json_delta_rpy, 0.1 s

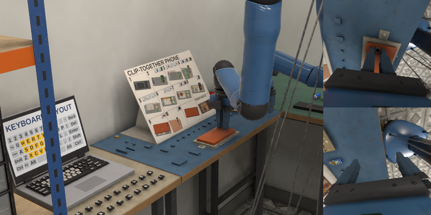R 293 -214 66, 0 0 -100, -100 3 0, 94. L 352 -28 33, 0 0 -100, -100 0 0, 17. Base. Camera -528 1428 706, 60 -73 -33, -78 -62 -3

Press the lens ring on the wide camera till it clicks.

{"left": {"position": {"x": 0.0, "y": 0.1, "z": 1.5}}}
